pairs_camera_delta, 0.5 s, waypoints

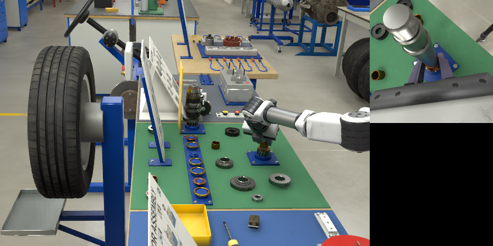R 278 63 1634, 27 46 84, 90 20 -40, 30. Base. Camera 748, 4 -92 -38

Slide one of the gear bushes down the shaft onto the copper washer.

position x=+0 y=+7 z=+3 rotation rx=-0.2 ry=+0.6 rz=+0.3 grip=+11 | base forward=+0 left=+0 turn_left=+0.0
